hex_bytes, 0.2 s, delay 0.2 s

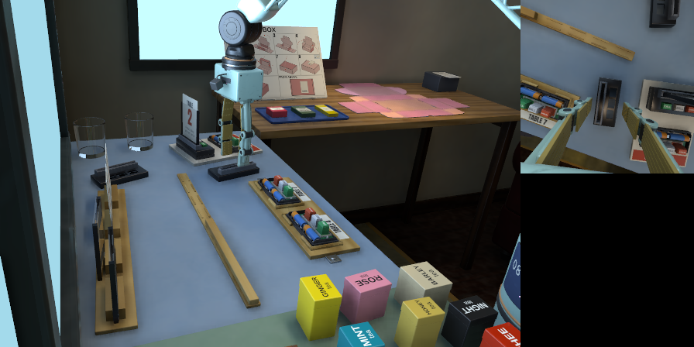R -40 473 1192, 0 100 0, -57 0 82, 77. Base. Camera 1402, 3 41 91, 100 -7 0

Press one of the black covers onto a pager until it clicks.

7FE7FE8938008008008FC800800800
